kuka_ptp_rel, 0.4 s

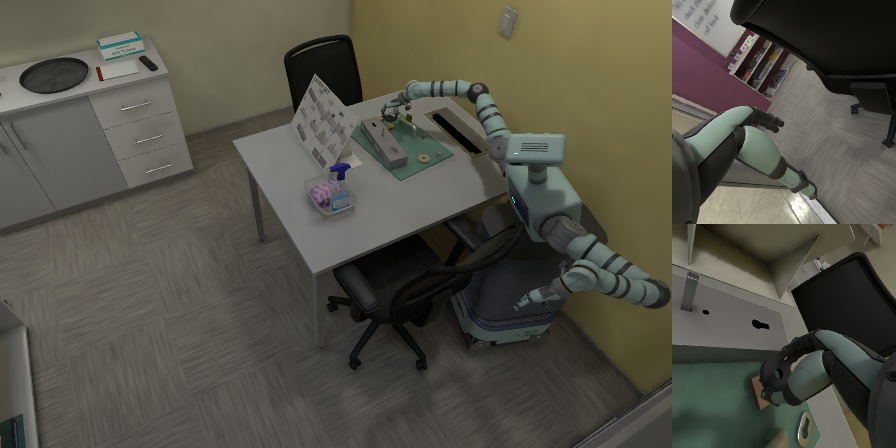R joints 66 115 -71 71 127 -44 19, 497 -713 86, 1 0 -100, 85 -53 0, 40, tips 13 12 104, 20 64 105, 5 64 105. L joints -49 65 94 133 127 -88 39, 325 455 175, 0 0 -100, -100 0 0, 81, tips 13 10 103, 18 -89 104, 3 -89 105. Torso joints 83. Base. Camera 1088 1104 1440, -12 -65 -75, -99 16 2

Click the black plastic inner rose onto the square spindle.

R: PTP_REL {A1 3.34, A2 -1.07, A3 12.51, A4 7.61, A5 -15.52, A6 -16.36, A7 28.01}
R: GRIP(24.6)
